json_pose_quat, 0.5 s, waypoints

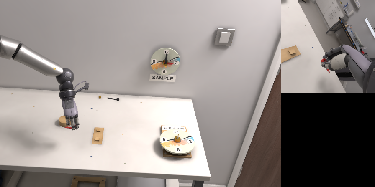R 240 -480 111, 0 0 -100, -100 -8 0, 8, tips 13 28 105, 21 50 106, 6 49 106, -9 35 50. Base. Camera -642 -496 830, 81 -23 -54, -24 -97 6
{"arm": {"position": [0.240, -0.480, 0.111], "rotation": [0.001, 0.734, -0.679, -0.001], "gripper": 0.008, "thumb": [0.013, 0.028, 0.105], "index": [0.021, 0.050, 0.106], "middle": [0.006, 0.049, 0.106], "ring": [-0.009, 0.035, 0.050]}, "base": [0.000, 0.000, 0.000]}

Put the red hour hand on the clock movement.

{"arm": {"position": [0.241, -0.480, 0.115], "rotation": [0.002, 0.734, -0.679, -0.001], "gripper": 0.000, "thumb": [0.014, 0.037, 0.102], "index": [0.019, 0.046, 0.104], "middle": [0.005, 0.044, 0.104], "ring": [-0.009, 0.035, 0.049]}, "base": [0.000, -0.001, 0.000]}
